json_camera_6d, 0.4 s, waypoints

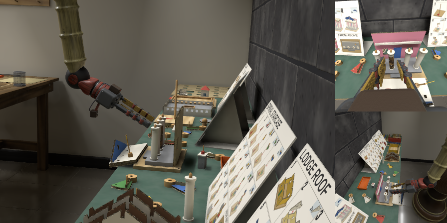R -76 33 1499, 84 54 -1, -13 18 -98, 36. Camera 441, 4 -98 -19
{"arm": {"position": [-0.076, 0.033, 1.499], "rotation": [0.528, -0.820, -0.222, -0.128, 0.181, -0.975], "gripper": 0.036}}

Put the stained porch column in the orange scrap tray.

{"arm": {"position": [-0.033, 0.060, 1.498], "rotation": [0.528, -0.820, -0.223, -0.129, 0.182, -0.975], "gripper": 0.036}}
